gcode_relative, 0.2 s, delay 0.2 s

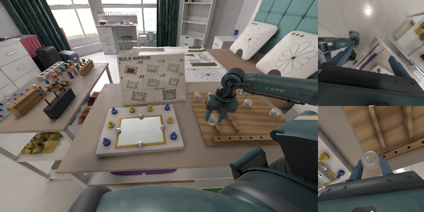R 328 -424 914, 3 0 -100, -57 -82 -2, 45. L 311 322 1086, 1 0 -100, 100 7 1, 110. Base. Head -26 42. Camera 104 -37 1327, 67 -33 -67, -44 -90 0

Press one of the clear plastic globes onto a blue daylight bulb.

T1 G91 G1 X14.3 Y46.3 Z-0.2 A-0.3 B0.2 C1.2 S34.1
